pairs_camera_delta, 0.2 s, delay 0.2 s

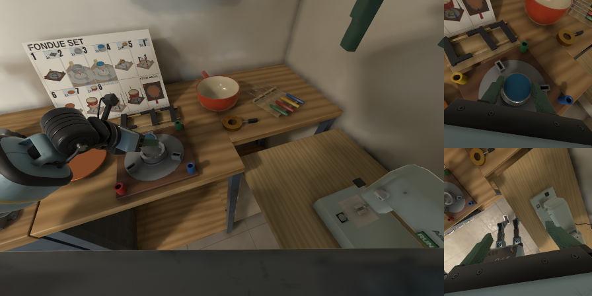R 210 -127 197, 0 63 77, 100 -1 0, 110. L -236 -28 535, 27 2 96, 91 33 -26, 58. Base. Camera 494, 0 -63 -77

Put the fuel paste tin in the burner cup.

R: position x=+0 y=+0 z=+0 | L: position x=+2 y=+3 z=+2 rotation rx=+0.0 ry=+0.2 rz=+0.2 grip=-6 | base forward=+0 left=+0 turn_left=+0.0
